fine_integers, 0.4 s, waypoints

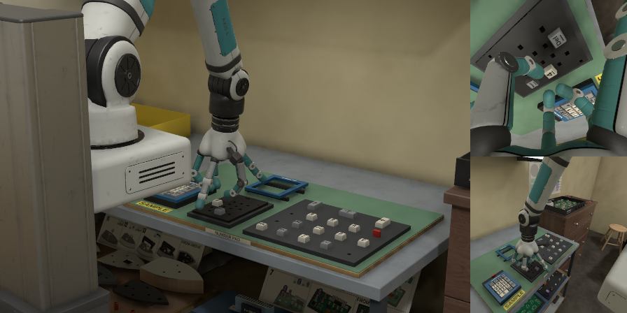R 502 172 58, -1 11 -99, -10 99 11, 24, tips 0 -23 138, 111 -36 130, 11 15 133, -10 15 133, -112 -36 130. Base. Camera -658 -990 640, 69 66 -29, 69 -72 0
50166,17186,5778,1635,-31280,-1774,2370,0,-2331,13823,11145,-3639,13046,1059,1491,13301,-1009,1485,13325,-11191,-3634,13008,0,0,0

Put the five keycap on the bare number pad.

54951,2145,6373,1622,-31329,-845,2089,0,-1829,13334,11267,-3661,12915,1025,1507,13302,-977,1498,13326,-11316,-3633,12873,-1,6,-2
